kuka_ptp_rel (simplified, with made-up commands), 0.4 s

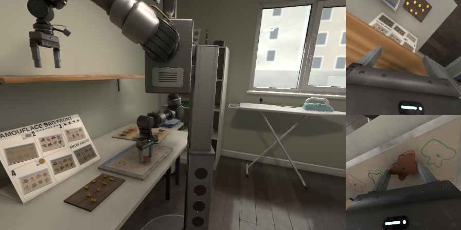R joints -12 16 -55 114 -7 -95 93, 173 -74 43, 0 0 -100, 49 87 0, 74. L joints 125 8 -113 84 -78 36 163, 550 99 540, 0 0 -100, 0 100 0, 110. Torso joints 878. Base. Camera 14 881 524, 1 -97 -23, -100 -2 2

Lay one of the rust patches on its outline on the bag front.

R: PTP_REL {A1 0.38, A2 0.12, A3 -0.35, A4 -2.35, A5 0.05, A6 2.25, A7 0.31}
R: GRIP(64.0)
L: PTP_REL {A1 -0.01, A2 -0.06, A3 -0.04, A4 -0.10, A5 0.00, A6 0.03, A7 -0.05}
